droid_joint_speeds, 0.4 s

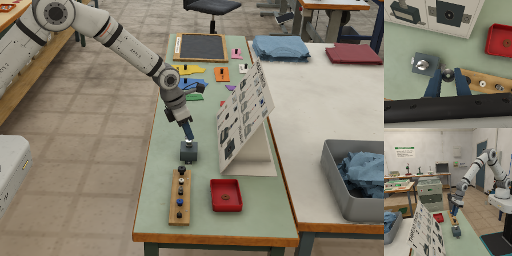R joints -22 40 93 -5 27 9, 672 242 134, 33 9 -94, 30 -95 1, 24. Torso joints 514. Base. Camera 682 -992 877, 0 86 -50, 100 2 3

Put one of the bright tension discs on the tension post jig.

[-0.17, 0.14, -0.26, 0.13, 0.11, -0.30, 0.82, 0.000, 0.000, 0.000, 0.000]
